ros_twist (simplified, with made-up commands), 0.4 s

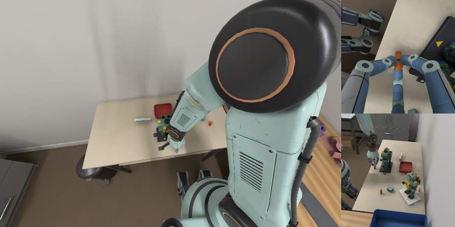R 233 164 47, 0 0 -100, 100 0 0, 11, tips 0 -12 146, 11 6 147, -14 8 147. Base. Camera 43 206 705, 53 -3 -85, -6 -100 0

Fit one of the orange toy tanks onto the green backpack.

twist: {linear: {x: -0.001, y: 0.000, z: 0.138}, angular: {x: 0.00, y: 0.00, z: 0.00}}
gripper: {position: 0.000}
thumb: {thumb_x: 0.000, thumb_y: 0.000, thumb_z: 0.000}
index: {index_x: 0.000, index_y: 0.000, index_z: 0.000}
middle: {middle_x: 0.000, middle_y: 0.000, middle_z: 0.000}
cmd_vel: {linear: {x: 0.000, y: 0.000}, angular: {z: 0.000}}
